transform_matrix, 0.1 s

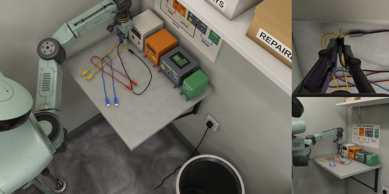R 769 292 72, 1 0 -100, 5 -100 0, 11. Base. Camera 236 -541 1196, 32 39 -86, 80 -60 3
matrix: 0.999 0.048 0.009 0.769 0.048 -0.999 0.003 0.292 0.009 -0.002 -1.000 0.072; gripper: 0.011
base: 0.000 0.000 0.000

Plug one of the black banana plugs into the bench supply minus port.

matrix: 0.999 0.039 0.008 0.777 0.039 -0.999 0.005 0.292 0.008 -0.004 -1.000 0.061; gripper: 0.000
